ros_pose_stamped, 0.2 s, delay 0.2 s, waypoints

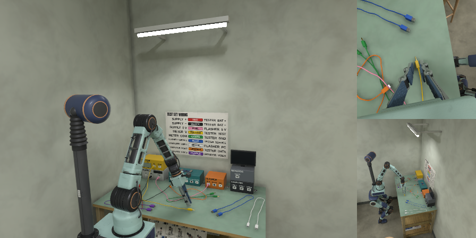R 443 -152 797, 5 -37 -93, -99 -12 0, 20. Base. Camera -755 -580 1510, 92 37 -15, 37 -93 -3
pose: {position: {x: 0.4426, y: -0.1521, z: 0.7971}, orientation: {x: 0.733, y: -0.653, z: 0.144, w: 0.127}}
gripper: {position: 0.0201}
base: {forward: 0.0000, left: 0.0000, turn_left: 0.000}

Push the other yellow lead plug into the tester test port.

pose: {position: {x: 0.4426, y: -0.1521, z: 0.7651}, orientation: {x: 0.734, y: -0.651, z: 0.145, w: 0.129}}
base: {forward: 0.0001, left: 0.0001, turn_left: 0.000}
